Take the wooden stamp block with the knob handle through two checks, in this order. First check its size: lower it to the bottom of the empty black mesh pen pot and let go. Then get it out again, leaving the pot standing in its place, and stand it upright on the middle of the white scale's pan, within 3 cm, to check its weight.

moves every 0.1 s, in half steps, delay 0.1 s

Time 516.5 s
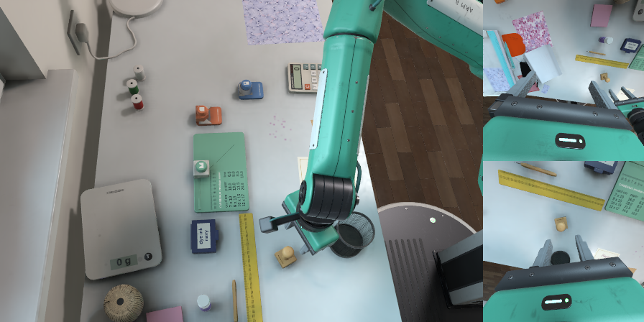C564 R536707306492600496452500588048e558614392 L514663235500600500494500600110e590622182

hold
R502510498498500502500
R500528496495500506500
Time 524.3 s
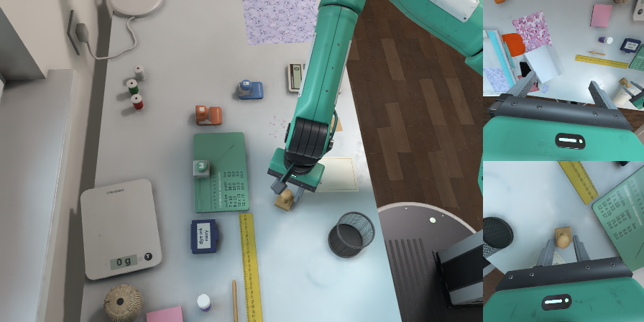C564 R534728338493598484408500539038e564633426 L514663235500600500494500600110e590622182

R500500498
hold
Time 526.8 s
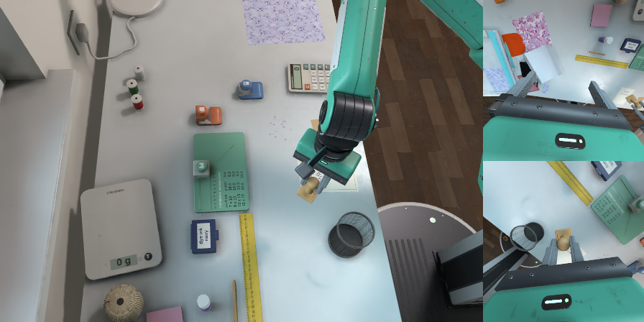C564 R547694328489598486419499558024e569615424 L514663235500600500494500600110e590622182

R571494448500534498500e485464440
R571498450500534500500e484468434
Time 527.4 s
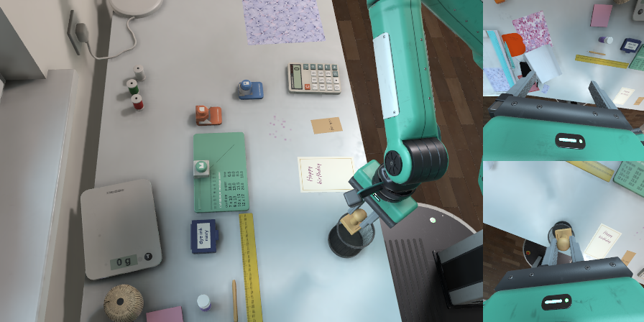C564 R567697313485598491443499582024e565605402 L515663235500600500494500600110e590622182

R510514497498504500500
hold
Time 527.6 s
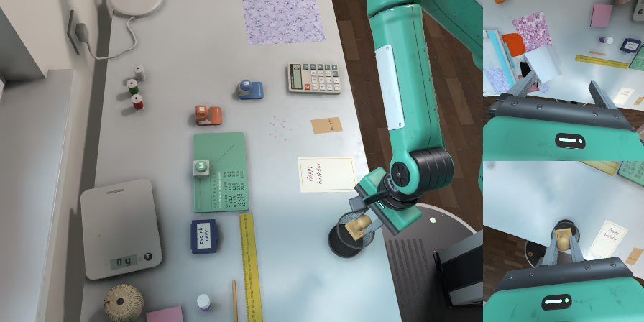C564 R568699312485598490444500583024e564605400 L514663235500600500494500600110e590622182

hold
hold
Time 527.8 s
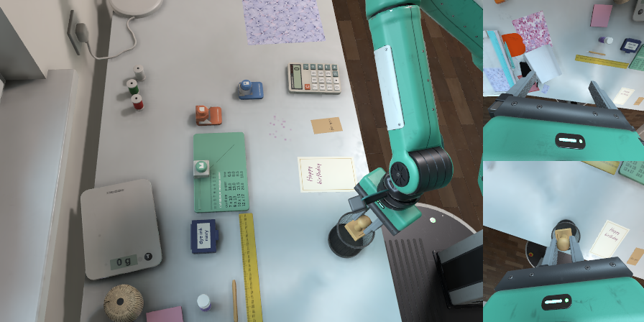C564 R568699312485598490444500583024e564606401 L514663235500600500494500600110e590622182

hold
R504518504
R505540508
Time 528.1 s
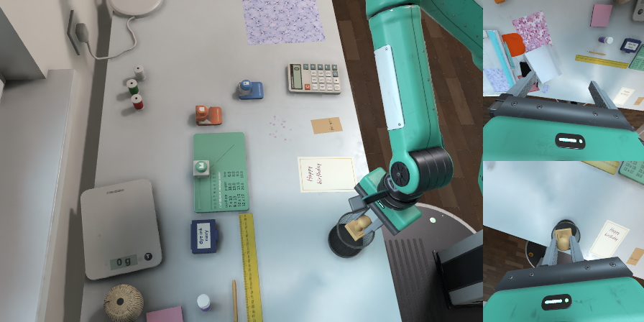C564 R568699312485598490444500583024e564607400 L514663235500600500494500600110e590622182

R503556508
R502566504500500500500e476534478
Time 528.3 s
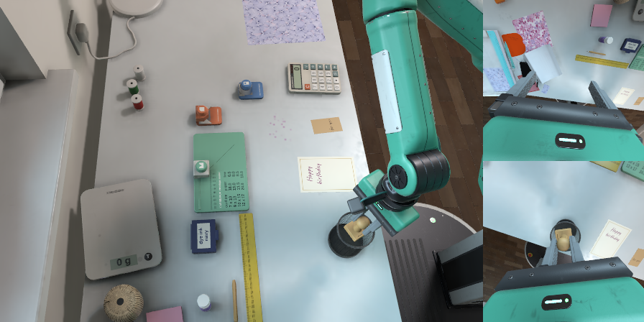C564 R569705313485598490444500583024e561610399 L514663235500600500494500600110e590622182

R502572502e474538472
R502570500e476542474
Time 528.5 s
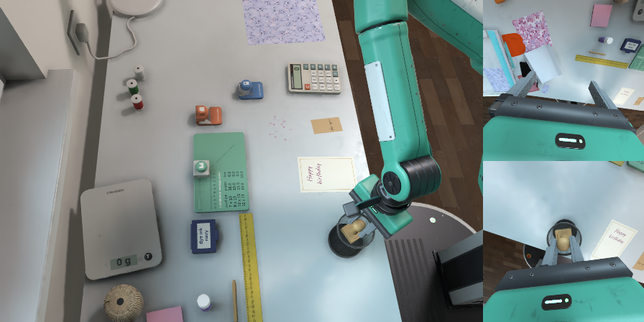C564 R569713313486598490444500583024e559614396 L514663235500600500494500600110e590621182

R502558502
R502542502
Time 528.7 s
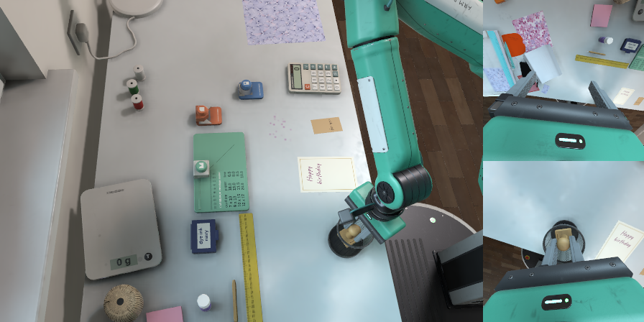C564 R569721313486599490444500583024e556618394 L514663235500600500494500600110e590622182

R504530502
R504520502
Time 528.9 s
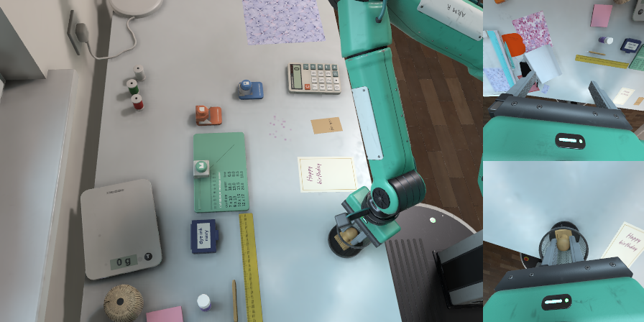C564 R569725313486598490444500583024e555621393 L514663235500600500494500600110e590622182

hold
R502500500
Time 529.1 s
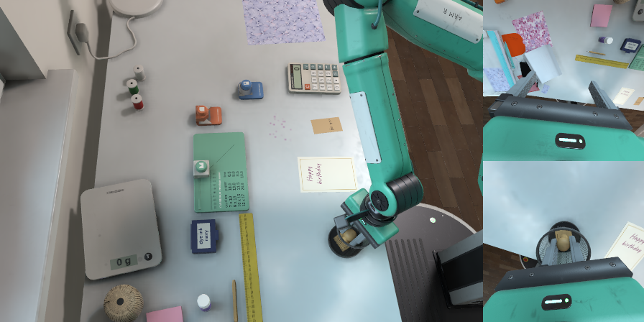C564 R569727313485598490444500583024e555622393 L514663235500600500494500600110e590622182

hold
hold
R502500502
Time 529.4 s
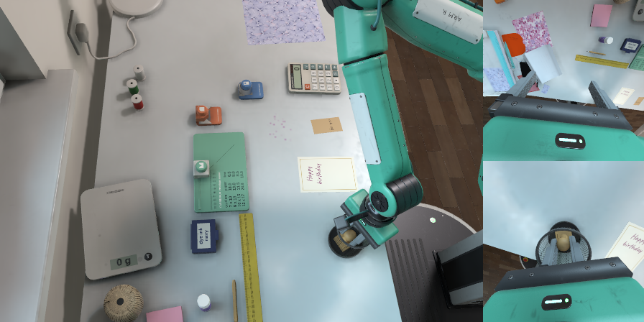C564 R569727313486598490444500583024e555622392 L514663235500600500494500600110e590622182

R502504502
R502508502
R502498502
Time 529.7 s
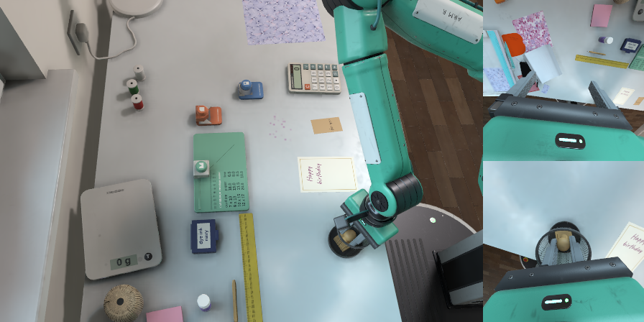C564 R569727313485598490444500583024e555622393 L515663235500600500494500600110e590622182

hold
hold
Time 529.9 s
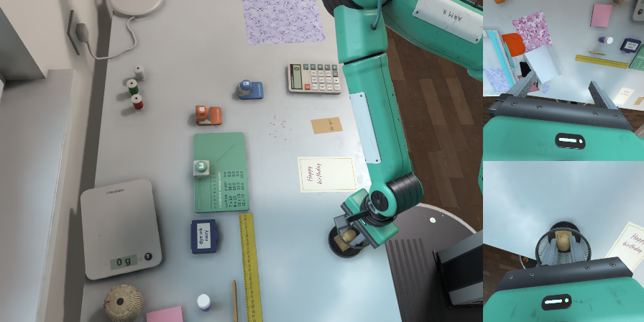C564 R569727313486598490444500583024e555622393 L514663235500600500494500600110e590622182

hold
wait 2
R500498500500500500510
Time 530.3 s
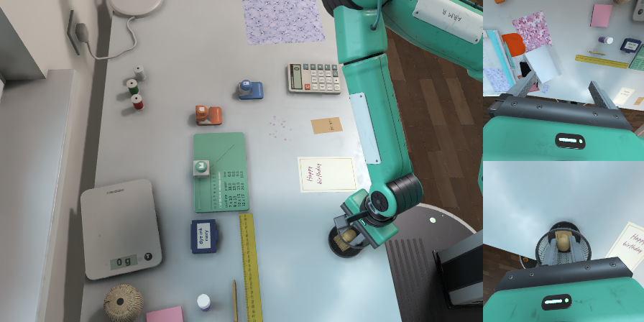C564 R569727313485598490444500583024e555622393 L514663235500600500494500600110e590622182

R500498500500500500507
hold
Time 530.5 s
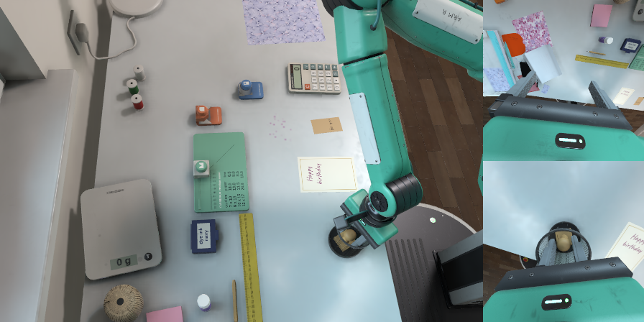C564 R569727313486599490444500583032e555622393 L514663235500600500494500600110e590622182

R502500502
R502494502
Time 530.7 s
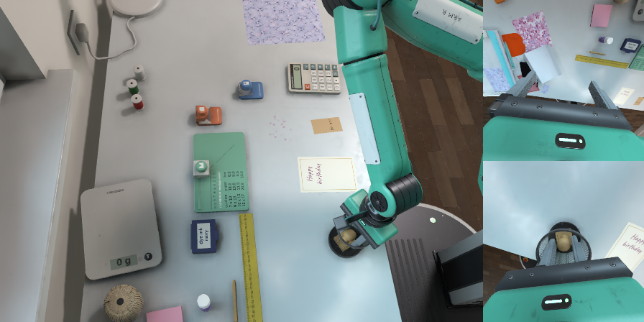C564 R569727313486598490444500583031e555622393 L514663235500600500494500600110e590622182

R502480502
R502462502
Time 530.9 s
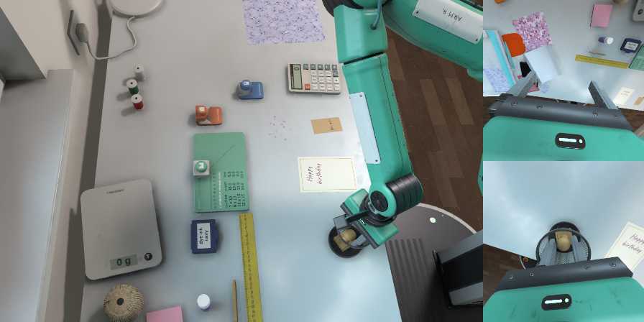C564 R569725313486598490444500583031e555621393 L514663235500600500494500600110e590622182

R502446502
R502440500
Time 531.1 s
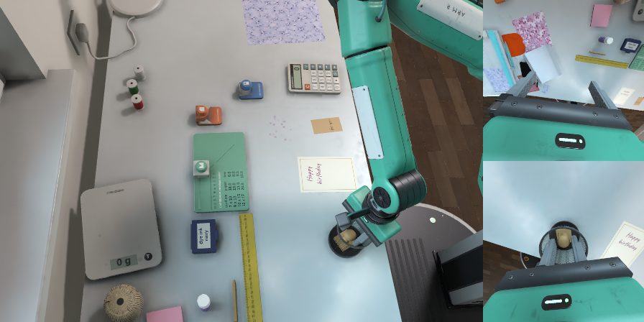C564 R569720313485598490444500583031e557617395 L514663235500600500494500600110e590622182

R502450500
R502466502
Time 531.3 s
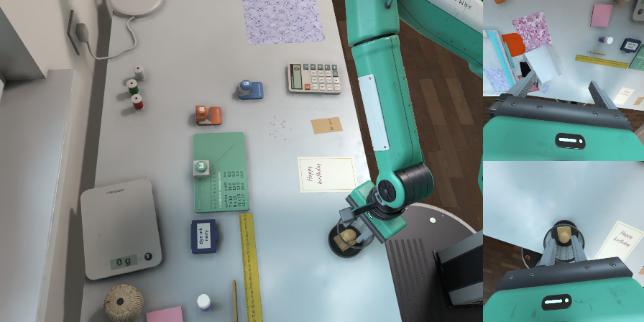C564 R569714313485598490444500583031e559614397 L514663235500600500494500600110e590622182

R500482502e508486505
R500492500
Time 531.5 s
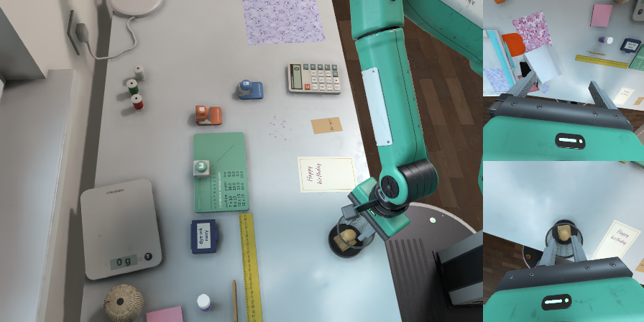C564 R569712313486598490444500583031e560612398 L514663235500600500494500600110e590622182

hold
R502498502
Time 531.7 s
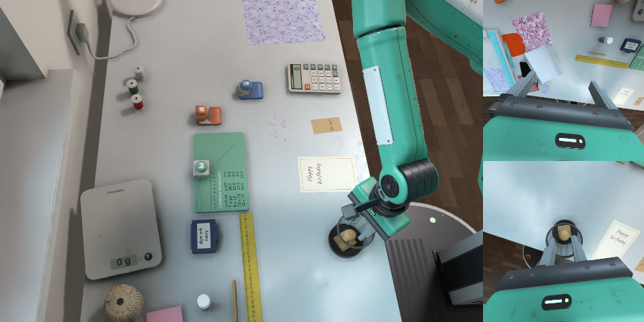C564 R569711313486598490444500583031e560612397 L514663235500600500494500600110e590622182

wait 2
R500498500495500506500
R498498498493500511500
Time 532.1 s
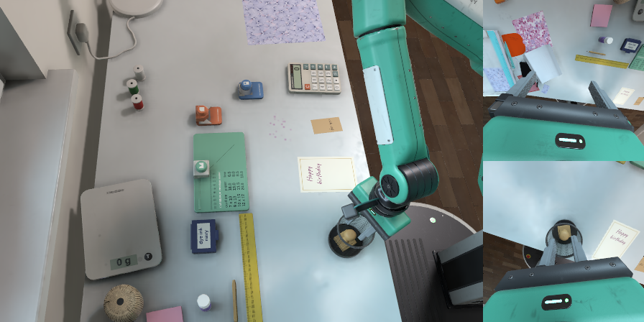C564 R569711313485598490444500583031e560612398 L514663235500600500494500600110e590622182

R498498498491500513500
R498500498491500513500
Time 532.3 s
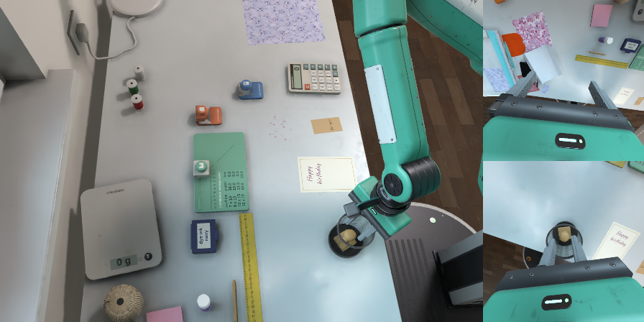C564 R568711313480597487444500583031e560611398 L514663235500600500494500600110e590622182

R498516500493500511500
R500534500495500508500
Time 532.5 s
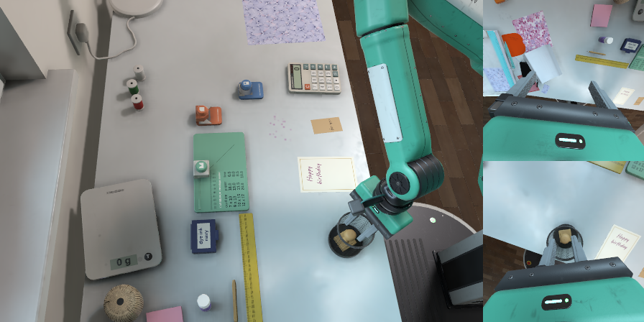C564 R568712312475596484444500583031e560613398 L514663235500600500494500600110e590622182

R500548500496500504500
R500556502498500502500
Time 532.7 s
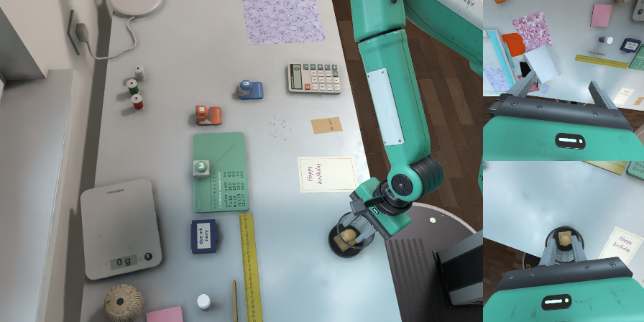C564 R568717312473595482444500583031e557617397 L514663235500600500494500600110e590622182

R502552502e481538484
R504540500
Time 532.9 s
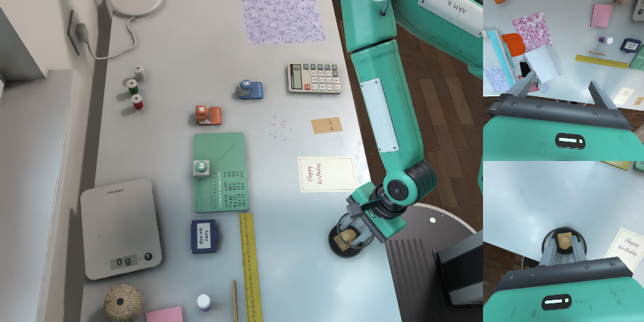C564 R567723312473595482444500583031e555622395 L514663235500600500494500600110e590622182

R504522500
hold
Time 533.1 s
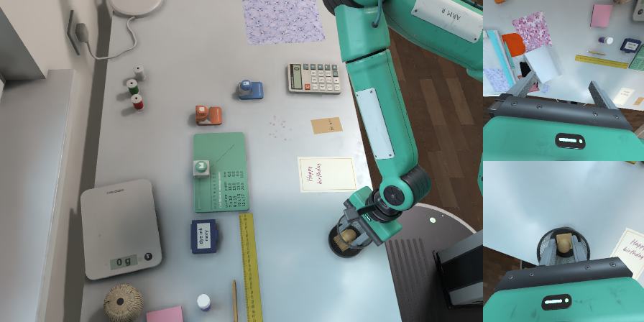C564 R568727312473595482444500583031e554624394 L514663235500600500494500600110e590622182

hold
R502498502
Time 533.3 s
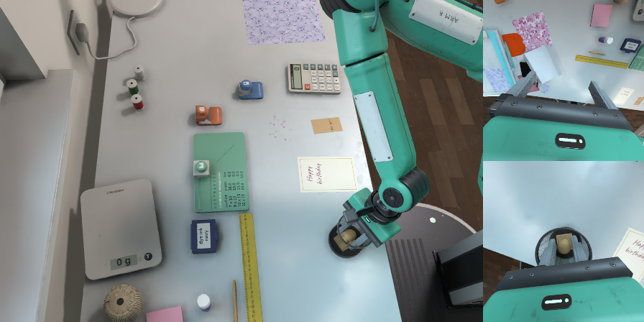C564 R567727312473595482444500583031e554624394 L514663235500600500494500600110e590622182

R502498502500500500483
hold
hold
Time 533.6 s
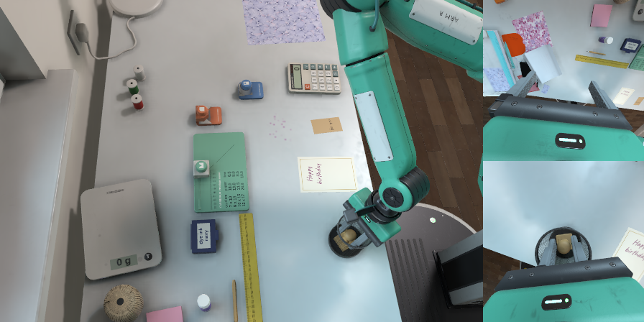C564 R567727312473595482444500583025e554624394 L514663235500600500494500600110e590622182

hold
R502496502
R502478502
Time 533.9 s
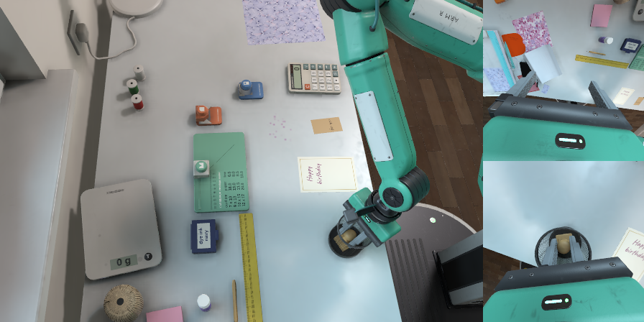C564 R567727312473595482444500583024e554624394 L514663235500600500494500600110e590622182

R502456500
R500428500
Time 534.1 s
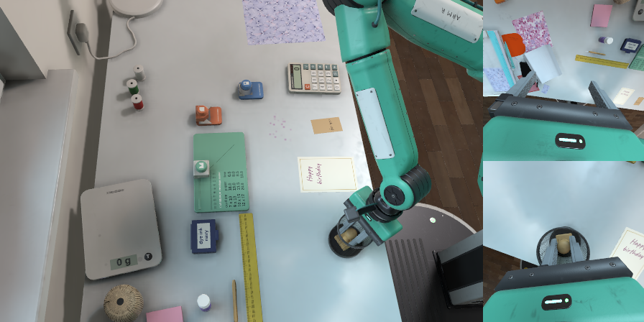C564 R568723312473595482444500583024e556620395 L514663235500600500494500600110e590622182

R500408502
R502398502e544426530
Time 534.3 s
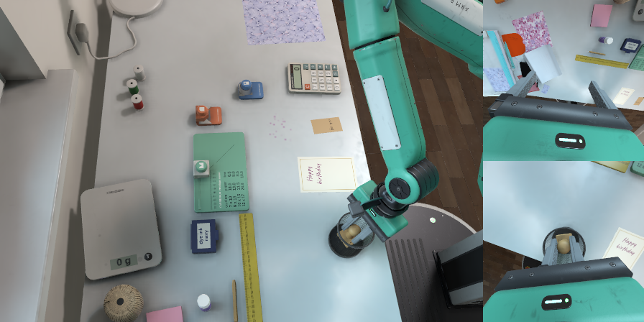C564 R567713312473595482444500583024e560613399 L514663235500600500494500600110e590622182

R498396500
R478404502500502500500
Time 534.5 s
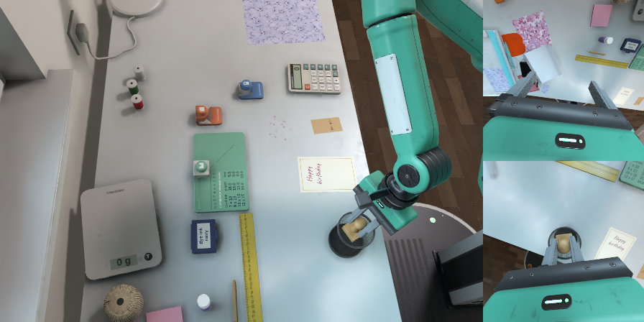C564 R567698312473594482444500583024e565605402 L515663235500600500494500600110e590621182

R453420506500506502500
R425454509500508502500e513498531
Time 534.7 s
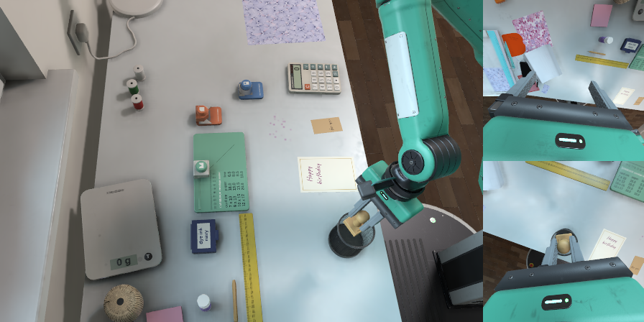C564 R562692313472594482446500584024e569602407 L515663235500600500494500600110e590622182

R403486512498510504500e498518520
R394504513498512504500e489526511
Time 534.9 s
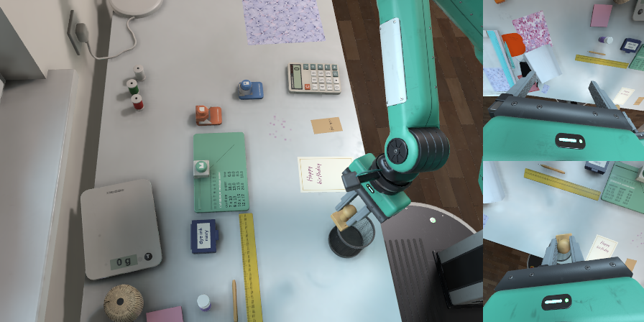C564 R551690314471594483449500586024e569603409 L514663235500600500494500600110e590622182

R395508511500512504500e486526503
R397508511500510504500e484526499
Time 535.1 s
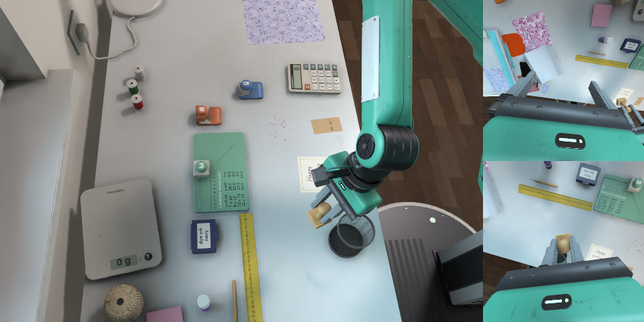C564 R539691315469594484453500588024e568606410 L514663235500600500494500600110e590622182

R397508511497510506500e482526496
R394508513497512506500
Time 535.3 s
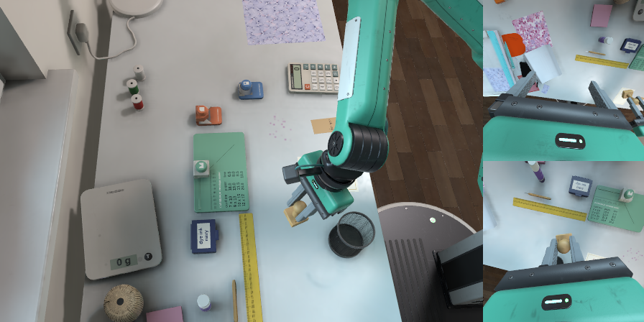C564 R528692316467593484456500590024e566608410 L514663235500600500494500600110e590621182

R394510513499512506500
R397510511500512504500
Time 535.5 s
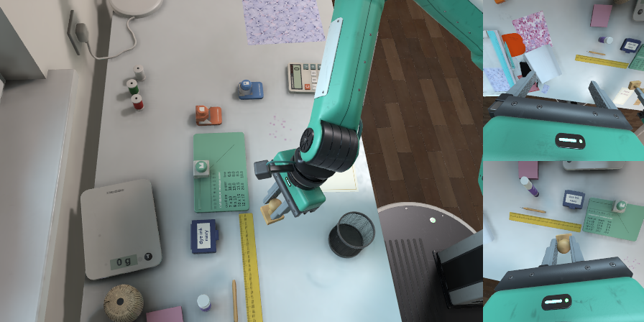C564 R516693318465593486461499592024e564612409 L514663235500600500494500600110e590621182

R397508511500512504500e478528476
R397506511499512506500e478528472
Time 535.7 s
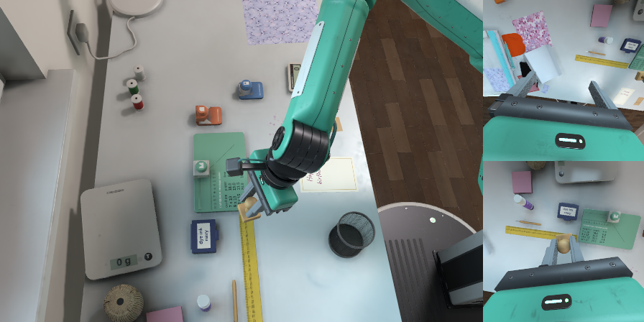C564 R504694319464593487465499594024e561615406 L514663235500600500494500600110e590622182

R397508511499510506500e477532468
R395508511497510506500e475536466
